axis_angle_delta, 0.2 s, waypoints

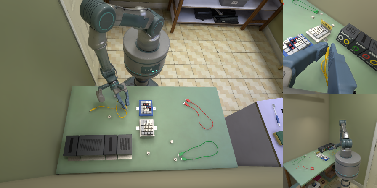R 423 -250 126, 82 25 -51, 30 -96 0, 8. Base. Camera 762 -290 1039, -40 16 -90, 25 97 6

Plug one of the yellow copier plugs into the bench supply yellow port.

position: 2.6 -1.4 -2.0; rotation: 0.26 -0.32 -0.91 9.3; gripper: 0.0
base: 0.0 0.0 0.0
